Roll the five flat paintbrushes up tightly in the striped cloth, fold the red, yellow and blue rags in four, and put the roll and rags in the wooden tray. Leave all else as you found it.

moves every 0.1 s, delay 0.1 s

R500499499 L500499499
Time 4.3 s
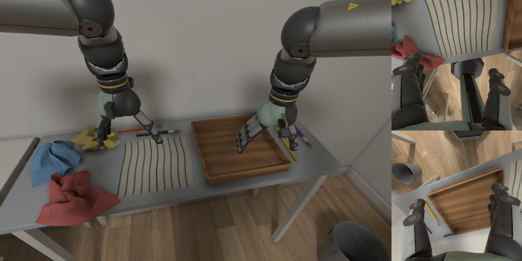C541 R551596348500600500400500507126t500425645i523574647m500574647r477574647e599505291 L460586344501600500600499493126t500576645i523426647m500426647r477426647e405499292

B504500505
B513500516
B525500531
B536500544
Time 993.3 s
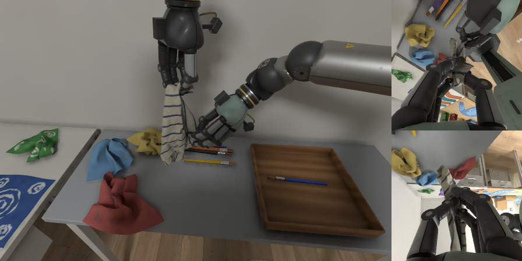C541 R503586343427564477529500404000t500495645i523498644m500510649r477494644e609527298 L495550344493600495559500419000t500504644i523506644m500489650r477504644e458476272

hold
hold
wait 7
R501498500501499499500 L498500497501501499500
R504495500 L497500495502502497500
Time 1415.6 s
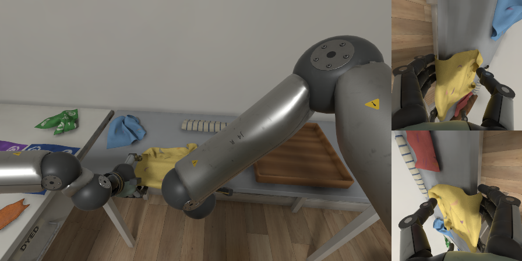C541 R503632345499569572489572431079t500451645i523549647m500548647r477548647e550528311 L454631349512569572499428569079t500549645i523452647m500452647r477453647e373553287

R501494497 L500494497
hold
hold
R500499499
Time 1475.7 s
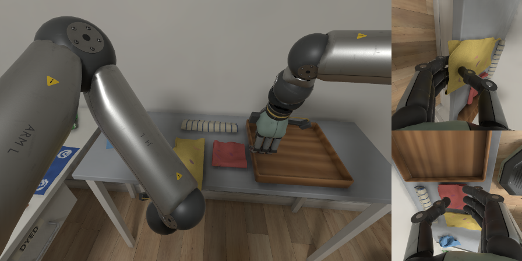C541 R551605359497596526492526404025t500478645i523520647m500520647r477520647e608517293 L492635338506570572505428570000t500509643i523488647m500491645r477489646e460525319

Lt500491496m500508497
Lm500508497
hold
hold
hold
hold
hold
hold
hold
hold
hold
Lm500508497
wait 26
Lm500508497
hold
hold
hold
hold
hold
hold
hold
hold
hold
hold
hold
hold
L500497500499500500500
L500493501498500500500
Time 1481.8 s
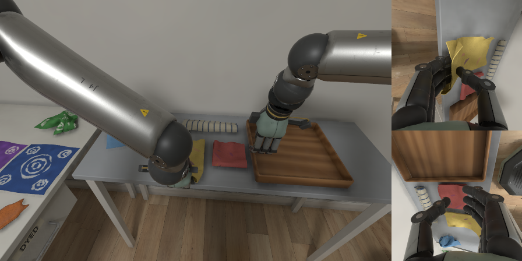C541 R551605359497596526492526404025t500478645i523520647m500520647r477520647e608517293 L492620344504584554506446584000t500507643i523488647m500490646r477489646e434512313

L502482520487500501500m500508497e488496495
L502485523487500501500e496498498
L501488525487500501500
L502490526487500501500
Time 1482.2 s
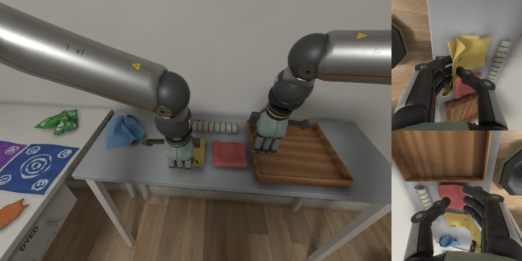C541 R551605359497596526492526404025t500478645i523520647m500520647r477520647e608517293 L493612353502593537507463593000t500507643i523488647m500489646r477489646e428509311

L502494526487499501500
L502499526488499501500
L502503526489500501500m500508497
L502506525490500501500
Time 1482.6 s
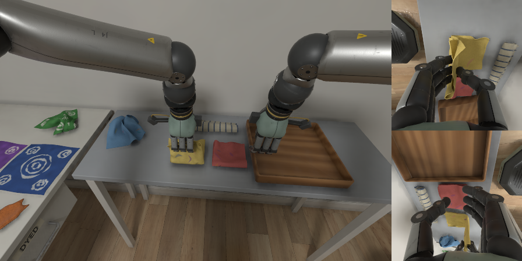C541 R551605359497596526492526404025t500478645i523520647m500520647r477520647e608517293 L494610364501598517507483598000t500507642i523488647m500489646r477489646e434512314

L502510524492500501500
L502513522493500501500
L502516520494500500500
L501518518495500500500e529528510
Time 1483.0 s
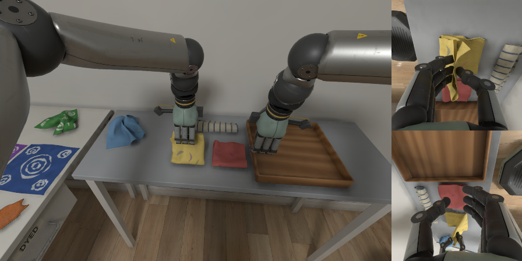C541 R551605359497596526492526404025t500478645i523520647m500520647r477520647e608517293 L495615374500600503507497600000t500506642i523488647m500489646r477489646e446519318

L501520514496500501500e527529508
L501522511497500500500
L500520509498500500500
L500517507
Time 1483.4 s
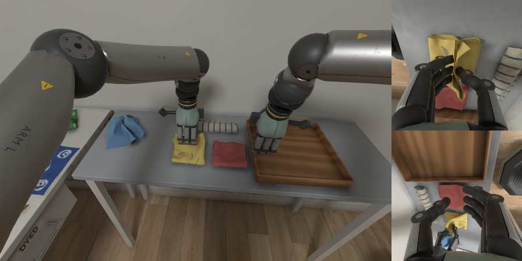C541 R551605359497596526492526404025t500478645i523520647m500520647r477520647e608517293 L495624381500600496507504600000t500506642i523488647m500489646r477489646e456530321

L500512504499500500500
L499507502
hold
hold
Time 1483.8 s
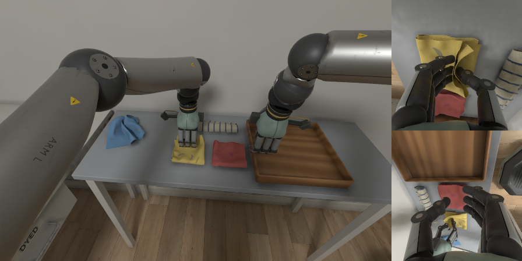C541 R551605359497596526492526404025t500478645i523520647m500520647r477520647e608517293 L495630384500600493507507600000t500506642i523488647m500489646r477489646e461536322

hold
hold
L499500498
L498500498
hold
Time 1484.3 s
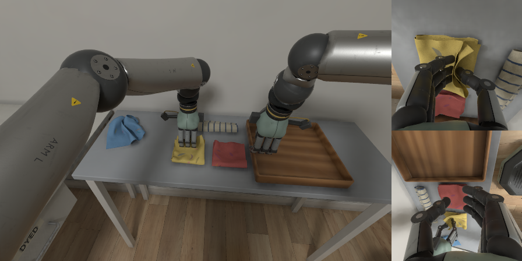C541 R551605359497596526492526404025t500478645i523520647m500520647r477520647e608517293 L495630384500600494507506600000t500506642i523488647m500489646r477489646e461536322

hold
hold
L499498498
L499495498
L499491498501500500500
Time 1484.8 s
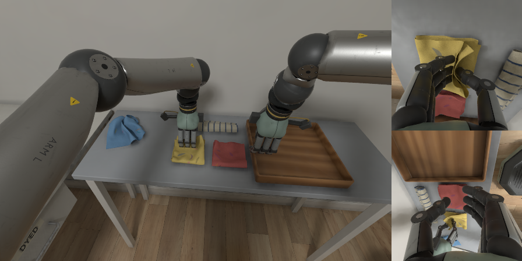C541 R551605359497596526492526404025t500478645i523520647m500520647r477520647e608517293 L495630384500600494507506600000t500506642i523488647m500489646r477489646e461536322

L499488498
L499485498502500500500
L500482499503501500500
L500483500503500500500
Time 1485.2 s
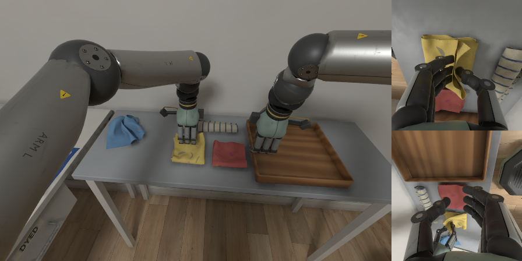C541 R551605359497596526492526404025t500478645i523520647m500520647r477520647e608517293 L495624384500600496507504600000t500506642i523488647m500489646r477489646e459533321

L500487501503500500500
L499498504
L499509506501500500500
L500515506
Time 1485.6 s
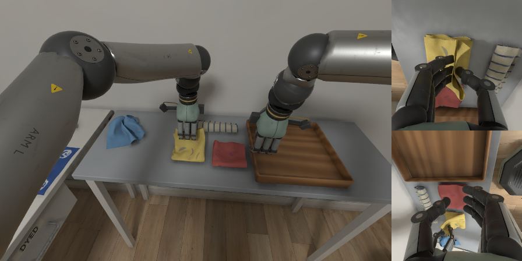C541 R551605359497596526492526404025t500478645i523520647m500520647r477520647e608517293 L495621386499600499508501600000t500506642i523488647m500489646r477489646e458529321

L500515505
L500514503
L499512501
L499508500
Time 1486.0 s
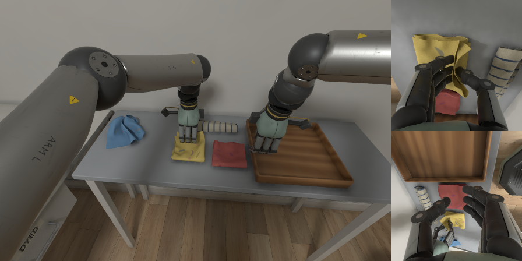C541 R551605359497596526492526404025t500478645i523520647m500520647r477520647e608517293 L496628388499600499507501600000t500506642i523488647m500489646r477489646e461535322

L499505500e503513502
hold
hold
hold
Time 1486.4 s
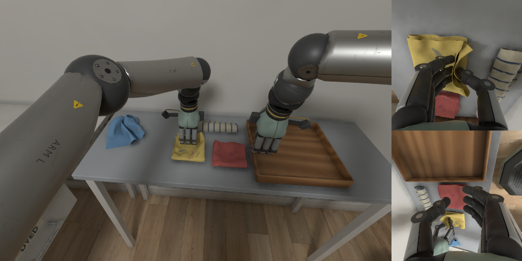C541 R551605359497596526492526404025t500478645i523520647m500520647r477520647e608517293 L496630388500600500507500600000t500506642i523488647m500489646r477489646e462538322

hold
hold
hold
hold
hold
hold
hold
hold
hold
hold
hold
hold
hold
hold
Lm500508497
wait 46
L499499499501500499500t500509503m500498500r500499500
L499498499502500499500t500515503i500496500m500494500r500495500
L499498501503500500500t500520503i500492500m500490500r500492500
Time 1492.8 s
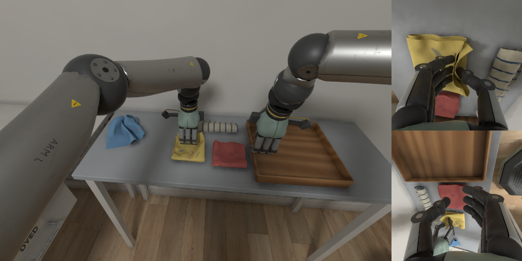C541 R551605359497596526492526404025t500478645i523520647m500520647r477520647e608517293 L496630389500600501507499600002t500509643i523488647m500488647r477488646e461538322

L500499503503500500500t500512501
L500499505503500499500t500505500m500496500r500495500
L500499506504500499500
L500499507505500499500t500499500
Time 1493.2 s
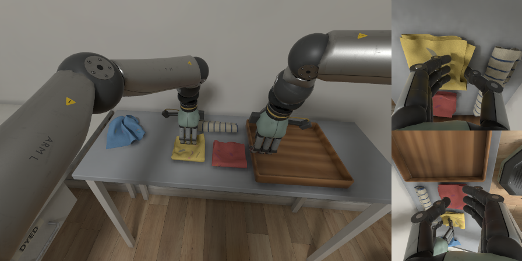C541 R551605359497596526492526404025t500478645i523520647m500520647r477520647e608517293 L496630391501600505507495600025t500523645i523481647m500480647r477481646e459537323

L500499508505500500500
L500498508505500500500e501507501
L500498507505500499500e499508502
L499498506505500499500
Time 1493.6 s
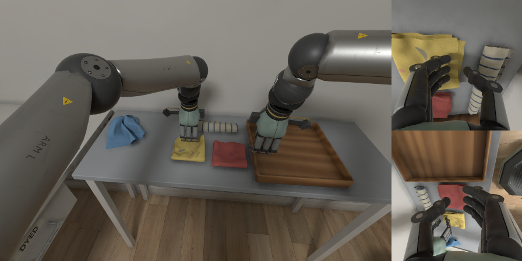C541 R551605359497596526492526404025t500478645i523520647m500520647r477520647e608517293 L496629395501599512507488599024t500522645i523480647m500480647r477480646e458538323

L500497505505500499500
L500495504504500500500
L499492502
L500486500501500500500
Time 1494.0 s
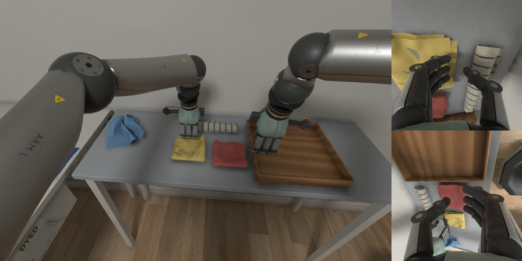C541 R551605359497596526492526404025t500478645i523520647m500520647r477520647e608517293 L497628398501598518507482598024t500522645i523480647m500480647r477480646e455538323

L499479498
L498473494
L498472489
L498471486
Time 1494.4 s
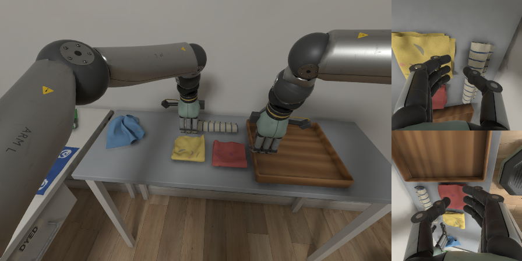C541 R551605359497596526492526404025t500478645i523520647m500520647r477520647e608517293 L496619397501598519507481598024t500522645i523480647m500480647r477480646e454533322

L498473486
L498483491
hold
hold
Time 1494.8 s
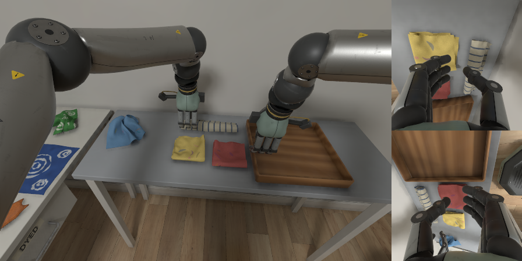C541 R551605359497596526492526404025t500478645i523520647m500520647r477520647e608517293 L496610393502598519507481598024t500522645i523480647m500480647r477480646e450525320

L499500499
B500501500
B500509500
B500524500
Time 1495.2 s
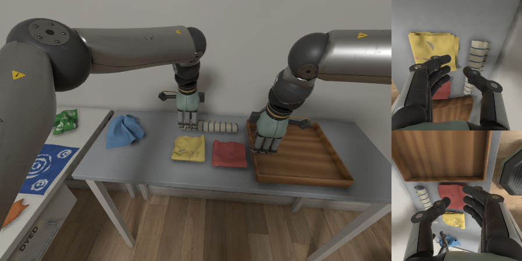C541 R550605359497596526492526404025t500478645i523520647m500520647r477520647e608517293 L496610393501598519507481598024t500522645i523480647m500480647r477480646e450525320

B500539500
B500549501
B500551501
B500546500
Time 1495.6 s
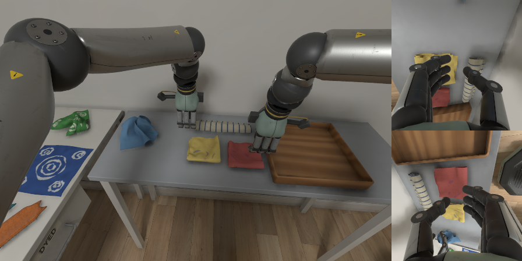C541 R550605359497596526492526404025t500478645i523520647m500520647r477520647e611517293 L495610393502598519507481598024t500522645i523480647m500480647r477480646e452525320

B500534500
B500518500
hold
hold
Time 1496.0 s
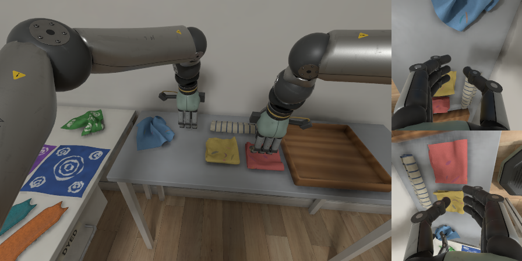C541 R552604359497596526492526404025t500478645i523520647m500520647r477520647e610517293 L497610393502598519507481598024t500522645i523480647m500480647r477480646e452525320

hold
hold
L496499499
hold
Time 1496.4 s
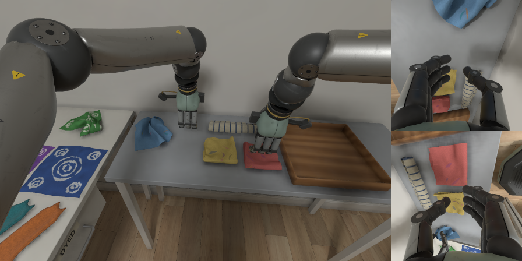C541 R551605359497596526492526404025t500478645i523520647m500520647r477520647e608517293 L496610393501598519507481598024t500522645i523480647m500480647r477480646e450525320

hold
hold
L496499499501500500500t500502500i500498500m500498500r500498500
L490499498502499499500t500505500i500494500m500494500r500495500
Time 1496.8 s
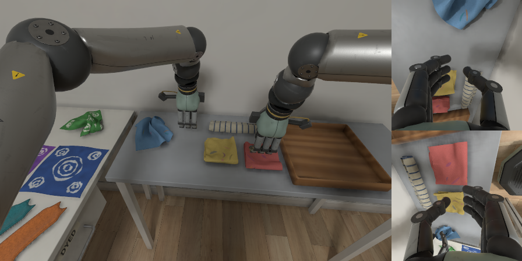C541 R551605359497596526492526404025t500478645i523520647m500520647r477520647e608517293 L496610393501598519507481598024t500522645i523480647m500480647r477480646e450525320

L481498498504498499500t500509500i500491500m500491500r500491500
L474498499505497499500t500511500i500489500m500489500r500489500
L469497498507496498500t500512500i500489500m500489500r500488500
L465498498508496498500t500512500i500489500m500489500r500489500
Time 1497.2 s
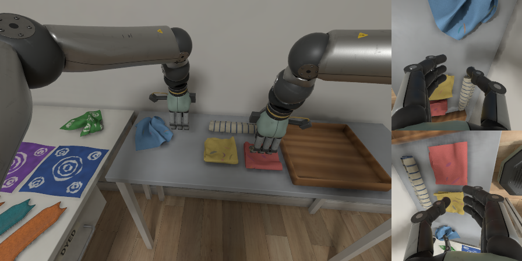C541 R551605359497596526492526404025t500478645i523520647m500520647r477520647e608517293 L487609393502597525504475597043t500531645i523470647m500470647r477470647e440524320

L463498499508496498500t500512500i500488500m500489500r500489500
L463500499508496498500t500513500i500488500m500488500r500488500
L466503501509494499500t500511500i500490500m500490500r500490500
L467507503511492501500
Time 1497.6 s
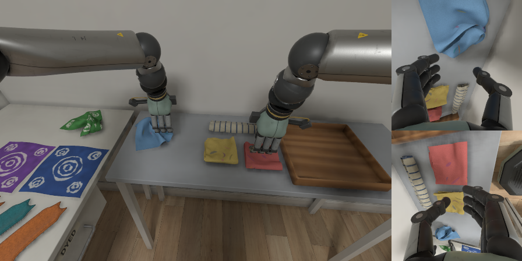C541 R551605359497596526492526404025t500478645i523520647m500520647r477520647e609517293 L472609393502593538497462593070t500544645i523456647m500457647r477456647e421523316

L468510504512491503500e481506495
L470512505513491503500e485506496
L473511505512492503500e489507498
L477509503509493503500
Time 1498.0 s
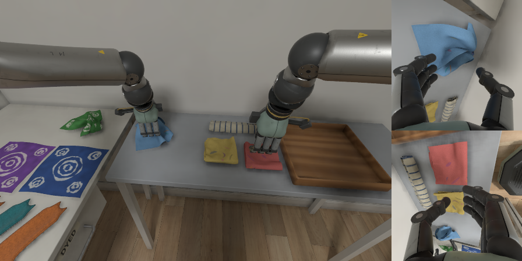C541 R551605359497596526492526404025t500478645i523520647m500520647r477520647e609517293 L458614396493584553486446583079t500549645i523452647m500452647r477452647e411526313

L483506502507495502500
L490503502505497501500
L495501500
hold
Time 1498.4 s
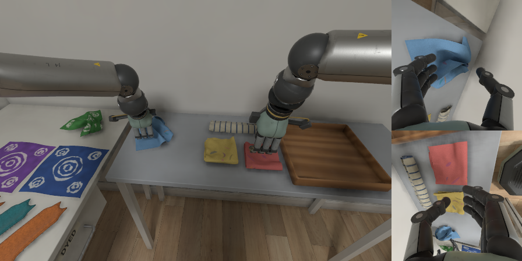C541 R551605359497596526492526404025t500478645i523520647m500520647r477520647e609517293 L451616397487579560483438577079t500549645i523452647m500452647r477452647e408528312

hold
L501499499
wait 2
L501499499
L502499500
hold
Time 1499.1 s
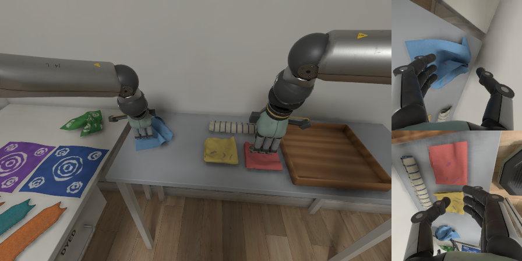C541 R551605359497596526492526404025t500478645i523520647m500520647r477520647e609517293 L451616397487579560483438577079t500549645i523452647m500452647r477452647e407528312

L500499499
hold
hold
L499501500
L498504501
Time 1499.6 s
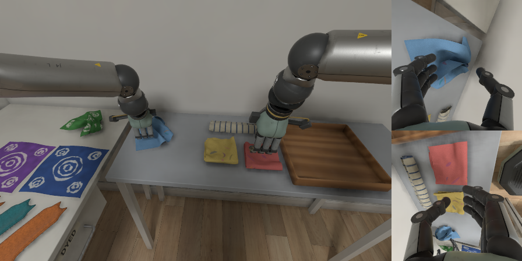C541 R551605359497596526492526404025t500478645i523520647m500520647r477520647e609517293 L451616397487579560483438577079t500549645i523452647m500452647r477452647e408528312

L497508502
L496512504
L495513505
L496513504e497518504
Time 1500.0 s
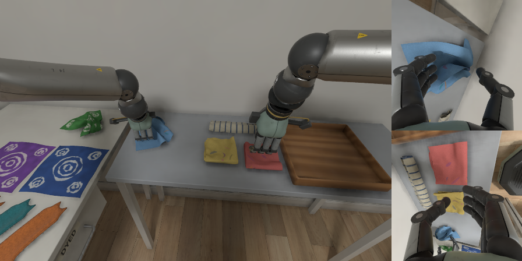C541 R551605359497596526492526404025t500478645i523520647m500520647r477520647e609517293 L450621399487579560483439577079t500549645i523452647m500452647r477452647e408530313

L498510501
L499506499
L499501499
L500500499
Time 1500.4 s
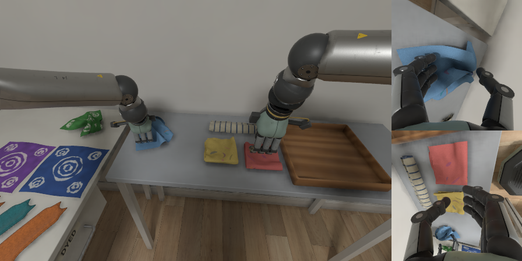C541 R551605359497596526492526404025t500478645i523520647m500520647r477520647e609517293 L449625400487579560483439577079t500549645i523452647m500452647r477452647e407535314

hold
hold
L500500499
L500501498
L500502498
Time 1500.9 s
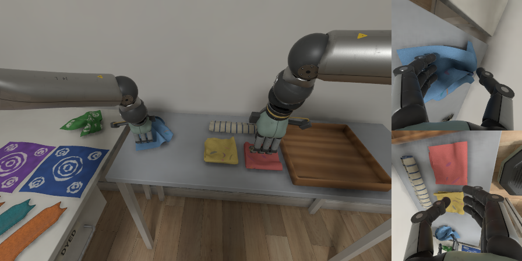C541 R551605359497596526492526404025t500478645i523520647m500520647r477520647e609517293 L449625400487579560483438577079t500549645i523452647m500452647r477452647e406536314

L500502498
L500501499
hold
hold
L501499498
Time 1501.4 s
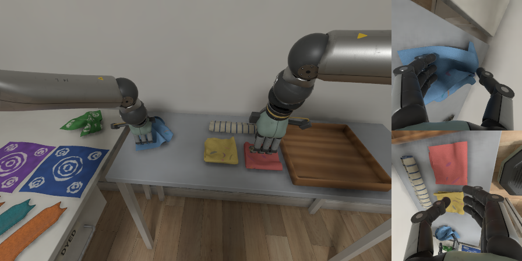C541 R551605359497596526492526404025t500478645i523520647m500520647r477520647e609517293 L449627400486579560483438577079t500549645i523452647m500452647r477452647e406536314

L501500498
hold
hold
L500500496
L500500493
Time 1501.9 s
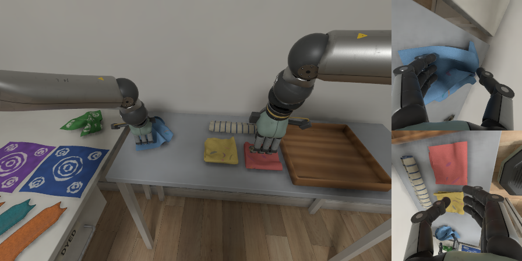C541 R551605359497596526492526404025t500478645i523520647m500520647r477520647e609517293 L449627400487579560483438577079t500549645i523453647m500453647r477453647e407536314

L501499489500502499500
L501499484500503500500r500499500
L501500480501504500500i500498500
L501500478501504500500
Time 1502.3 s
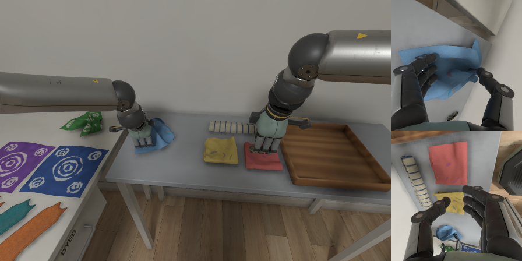C541 R551605359497596526492526404025t500478645i523520647m500520647r477520647e609517293 L450627394489579561485438577079t500549645i523453647m500453647r477453647e404536312

L502500477500504500500
L502500477499504500500
L502500478500504500500
L502500478500505500500m500498500
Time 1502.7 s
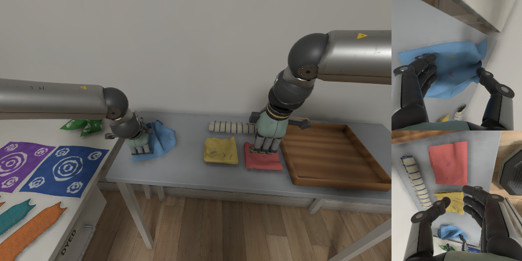C541 R551605359497596526492526404025t500478645i523520647m500520647r477520647e609517293 L450627385492579561490438578079t500549645i523453647m500453647r477453647e398535309

L502500477500505500500e490498492
L501500477500504500500
L502500478500504500500i500497500
L502500478500505500500i500497499
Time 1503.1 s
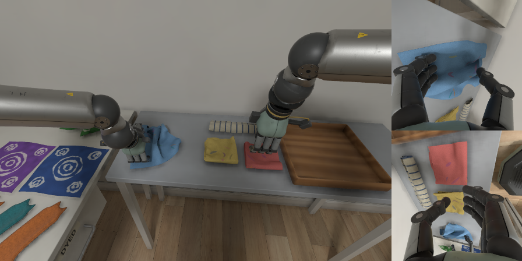C541 R551604359497596526492526404025t500478645i523520647m500520647r477520647e609517293 L451626376497578562495438578079t500550645i523453647m500453647r477453647e393534305

L502500478500505500500m500498499
L502500477500505500500
L502500477500505500500i500497500
L503500477500505500500m500498500
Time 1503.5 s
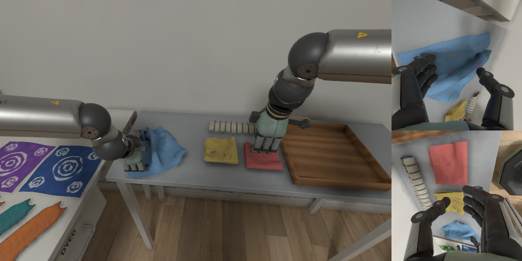C541 R551604359497596526492526404025t500478645i523520647m500520647r477520647e609517293 L453626366501578562501438578079t500550645i523452646m500452646r477453647e389535302

L503500480500504500500r500498500e489510493
L502500483500503500500
L501501488500502500500r500499500
L501501492500502500500
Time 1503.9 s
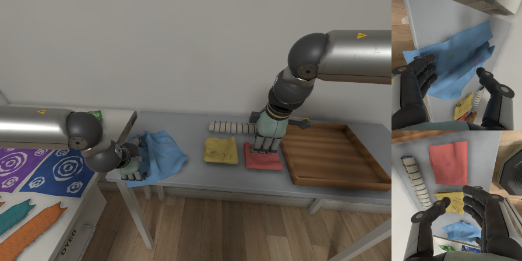C541 R551605359497596526492526404025t500478645i523520647m500520647r477520647e609517293 L454626359505578562506438578080t500549645i523452646m500452646r477452647e384538298

Lm500499501
L500500498i500497501
Lr500498500
Lm500498500
R499499499t500498500i500502500m500501500r500502500 Lr500499500
R496499500501499500500t500495500i500506500m500505500r500505500 Li500497500
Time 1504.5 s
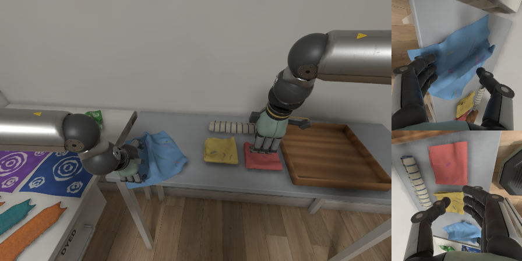C541 R551605359497596526492526404025t500478645i523520647m500520647r477520647e609517293 L454626357505578562507438578079t500550645i523452647m500452647r477452647e383538297

R492500501501498499500t500492500i500509500m500508500r500508500
R485501502502497498500t500489500i500511500m500510500r500510500
R478500504503495498500t500488500i500511500m500511500r500511500
R471501505504493497500t500488500i500511500m500512500r500512500
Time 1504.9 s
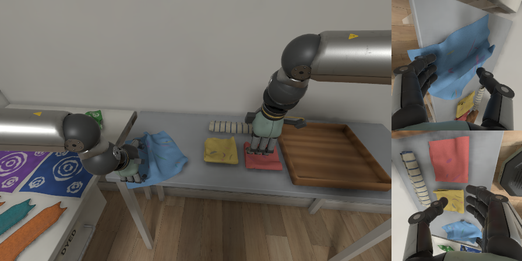C541 R547605360497596528495527404038t500472645i523528647m500527647r477527647e606517295 L454626357505578562507438578079t500550645i523452647m500452647r477452647e383538297

R468501506505493497500t500488500i500511500m500512500r500512500
R466501507506493497500t500487500i500512500m500512500r500512500
R466501507505492497500t500489500i500510500m500510500r500510500
R467502507505492497500i500507500e469497511
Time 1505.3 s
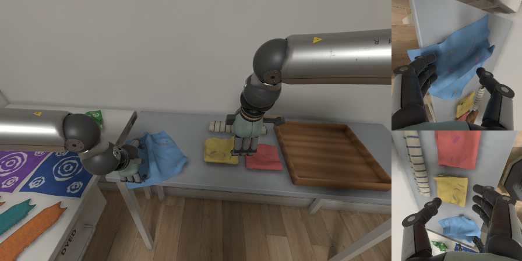C541 R534606363498594534506534406066t500458645i523541647m500541647r477541647e596516300 L454626357505579562507438578080t500550645i523452647m500452647r477452647e383538297

R467502506505493497500 Li500497499
R467501506505492497500
R468502507505492498500 Lm500498499
R468504508506492501500
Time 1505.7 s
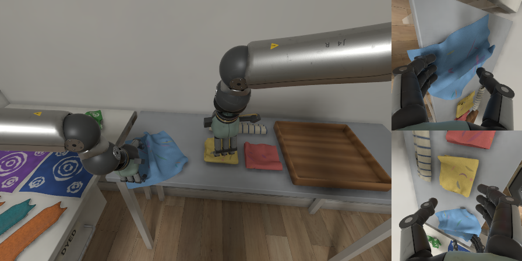C541 R519607366498592540518540410079t500451645i523548647m500547647r477547647e583515305 L454626357506578562507438578079t500550645i523452646m500452647r477452647e384538297

R470507508505491504500 Li500497500
R470508509505491506500 Lm500498500
R470508510505491506500
R470508510505491506500
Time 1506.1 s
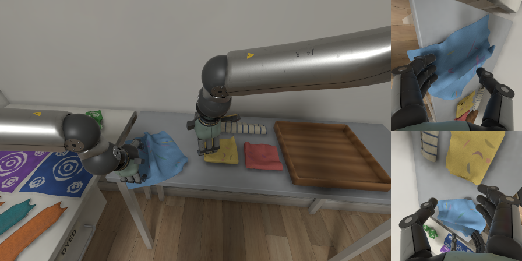C541 R505610370489588546528547416079t500451645i523548647m500548647r477548647e576519308 L454626357506578562507438578080t500549645i523452646m500451646r477452647e383538297

R470507510505491506500e491512506
R470507509504491506500
R470508509504491506500 Li500498501m500499501
R471511509505490506500
